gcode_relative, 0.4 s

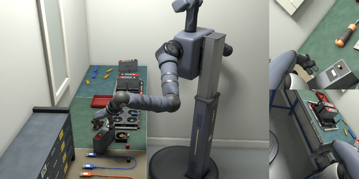R 272 -329 151, 0 0 -100, 27 96 0, 60, tips 15 10 124, 24 84 125, 6 85 125, -10 40 66, -21 39 60. L 85 736 106, 0 0 -100, -97 -23 0, 48, tips 15 -15 124, 24 -77 125, 6 -78 125, -10 -40 66, -22 -39 60. Base. Camera -726 1514 874, 56 -70 -45, -78 -63 0

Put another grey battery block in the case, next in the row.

T1 G91 G1 X0.0 Y0.0 Z0.0 A0.0 B0.0 C0.0 S60.1
T2 G91 G1 X-0.8 Y-0.6 Z-12.5 A-0.4 B0.3 C-0.5 S34.3
T2 M100 (thumb) 0.1 -4.6 0.0
T2 M100 (index) 0.0 6.0 0.0
T2 M100 (middle) 0.0 6.1 0.0
